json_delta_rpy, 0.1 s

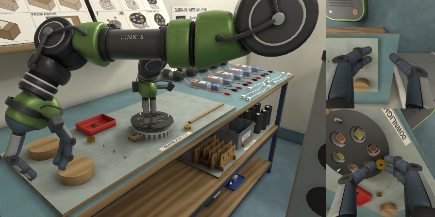R 393 45 77, -1 2 -100, -81 59 2, 15, tips 0 -17 145, 12 15 147, -12 15 146. L 313 414 134, 0 0 -100, 8 100 0, 36, tips 0 27 146, 12 -26 147, -12 -26 146. Base. Camera -129 582 425, 60 -71 -38, -76 -65 0

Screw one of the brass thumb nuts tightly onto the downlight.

{"right": {"position": {"x": 0.1, "y": -0.6, "z": -0.2}, "rotation": {"roll": 0.1, "pitch": 0.1, "yaw": -12.7}, "grip": 0.00}}
